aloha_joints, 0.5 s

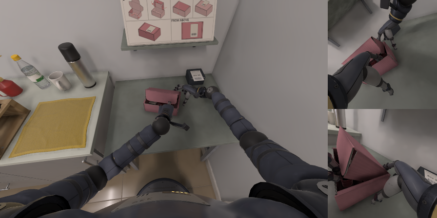R joints 36 23 -32 59 85 -42 -33, 663 -136 58, 7 50 -87, 85 42 31, 96, tips 15 -12 123, 24 106 124, 6 107 125, -10 40 66, -21 39 60. L joints 19 7 -54 100 -17 -66 46, 508 -57 73, 28 -7 -96, -93 23 -29, 96, tips 15 12 123, 24 -106 124, 6 -108 125, -10 -41 66, -21 -39 59. Torso joints 770. Base. Head -3 54. Camera 123 -4 672, 59 -3 -81, -5 -100 0
[0.335, 0.114, -0.939, 1.751, -0.305, -1.156, 0.809, 1.00, 0.015, 0.012, 0.123, 0.024, -0.106, 0.124, 0.006, -0.108, 0.125, -0.010, -0.041, 0.066, -0.021, -0.039, 0.059, 0.634, 0.403, -0.558, 1.035, 1.480, -0.740, -0.583, 1.00, 0.015, -0.012, 0.123, 0.024, 0.106, 0.124, 0.006, 0.107, 0.125, -0.010, 0.040, 0.066, -0.021, 0.039, 0.060, 0.770, 0.000, 0.000, 0.000, -0.053, 0.943]

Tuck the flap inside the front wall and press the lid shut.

[0.338, 0.113, -0.938, 1.742, -0.300, -1.153, 0.807, 1.00, 0.015, 0.012, 0.123, 0.024, -0.106, 0.124, 0.006, -0.107, 0.125, -0.010, -0.041, 0.067, -0.021, -0.039, 0.059, 0.657, 0.423, -0.482, 1.048, 1.680, -0.954, -0.565, 1.00, 0.016, -0.012, 0.123, 0.024, 0.106, 0.125, 0.006, 0.106, 0.125, -0.010, 0.041, 0.065, -0.021, 0.039, 0.060, 0.770, 0.000, 0.000, 0.000, -0.054, 0.943]
